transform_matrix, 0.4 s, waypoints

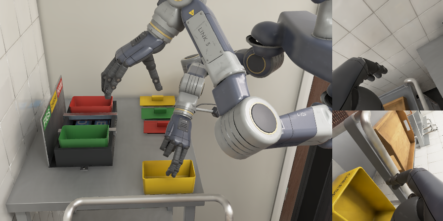R 420 -44 93, 41 1 -91, 13 99 7, 95, tips 15 -8 124, 24 102 126, 6 102 126, -10 40 66, -21 39 60. L 535 50 389, 0 0 -100, -100 0 0, 96, tips 15 12 123, 21 -106 124, 4 -106 125, -13 -107 122, -28 -104 102. Base. Camera 622 802 754, -19 -85 -49, -98 20 2
right matrix: -0.901 0.134 0.412 0.420 0.149 0.989 0.005 -0.044 -0.407 0.066 -0.911 0.093; gripper: 0.095; thumb: 0.015 -0.008 0.124; index: 0.024 0.102 0.126; middle: 0.006 0.102 0.126; ring: -0.010 0.040 0.066; little: -0.021 0.039 0.060
left matrix: 0.001 -1.000 -0.004 0.535 -1.000 -0.001 0.001 0.050 -0.001 0.004 -1.000 0.389; gripper: 0.096; thumb: 0.015 0.012 0.123; index: 0.021 -0.106 0.124; middle: 0.004 -0.106 0.125; ring: -0.013 -0.107 0.122; little: -0.028 -0.104 0.102
base: 0.000 0.000 0.000

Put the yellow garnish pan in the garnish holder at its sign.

right matrix: -0.902 0.133 0.411 0.422 0.148 0.989 0.005 -0.045 -0.406 0.065 -0.912 0.093; thumb: 0.015 -0.007 0.125
left matrix: 0.001 -1.000 -0.003 0.535 -1.000 -0.001 0.001 0.050 -0.001 0.003 -1.000 0.389
